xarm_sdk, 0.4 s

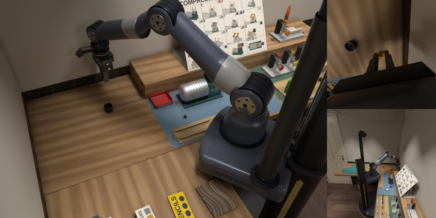R 682 -45 86, 1 1 -100, 84 -54 0, 20. Base. Camera -31 794 964, 32 -63 -71, -89 -46 1
arm.set_servo_cartesian([681.5, -44.8, 86.1, 179.9, -0.4, 57.5])
arm.set_gripper_position(157)
base.move(0.0, 0.0, 0.0)

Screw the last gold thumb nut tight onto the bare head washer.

arm.set_servo_cartesian([597.7, -90.5, 131.4, 179.7, -0.1, 70.6])
arm.set_gripper_position(2)
base.move(0.0, 0.1, 0.0)
